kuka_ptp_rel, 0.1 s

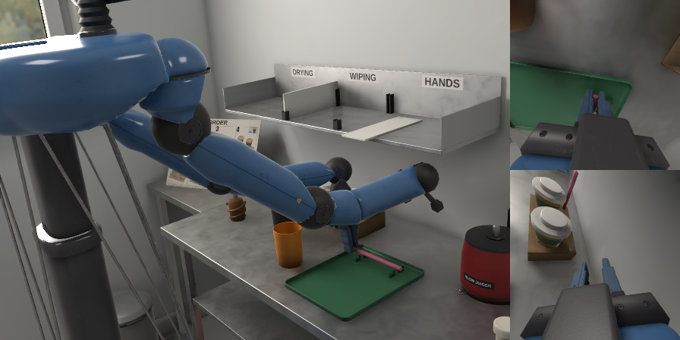R joints 11 42 53 59 -71 -122, 778 -171 163, 53 72 -45, 73 -12 67, 28. L joints -34 45 49 7 -88 123, 581 -152 40, 1 -16 -99, 100 -1 1, 11. Torso joints 629. Base. Camera -349 -1077 724, 54 78 -31, 80 -59 -10

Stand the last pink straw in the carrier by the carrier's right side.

R: PTP_REL {A1 0.00, A2 0.03, A3 -0.06, A4 0.01, A5 0.01, A6 -0.02}
L: PTP_REL {A1 -0.08, A2 -0.61, A3 2.60, A4 -0.40, A5 -1.49, A6 0.25}
L: GRIP(7.9)
